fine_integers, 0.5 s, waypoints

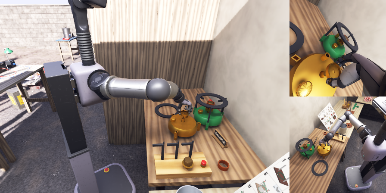R 511 -263 141, 0 -1 -100, 96 -26 0, 45, tips 13 11 105, 20 68 105, 5 69 105, -9 36 47. Base. Camera -122 -831 697, 46 75 -48, 85 -53 -1
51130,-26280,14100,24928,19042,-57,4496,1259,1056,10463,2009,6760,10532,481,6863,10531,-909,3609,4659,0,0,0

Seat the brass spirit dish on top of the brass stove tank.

51052,-26166,13033,24862,19187,-51,3027,1390,3311,10045,1893,5686,10350,544,5703,10222,-912,3612,4652,11,8,5
